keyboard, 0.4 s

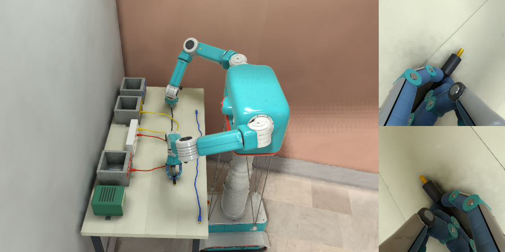R -78 1359 1713, -3 84 54, 6 54 -84, 0, tips 0 24 80, 9 0 123, 0 -6 96, -8 0 123. L -37 1358 1083, 5 84 -55, 8 -55 -83, 0, tips 0 -23 80, 7 0 122, 0 6 96, -8 0 122. Base. Camera 1373, 2 67 74, 100 -3 0

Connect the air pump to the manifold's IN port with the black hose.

R> d52 r23 s1 L> d53 r22 s1
